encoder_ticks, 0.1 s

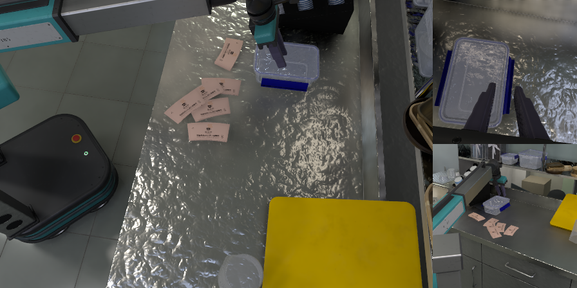R joints 34 101 323 -5 -76 10, 820 -544 156, 32 -31 -90, -70 -72 0, 32. Torso joints 609. Camera 244 -955 991, 28 32 -90, 80 -60 3
2434,3202,323,1993,1188,2166,32,609

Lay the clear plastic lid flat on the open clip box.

2433,3225,302,1993,1165,2165,72,609
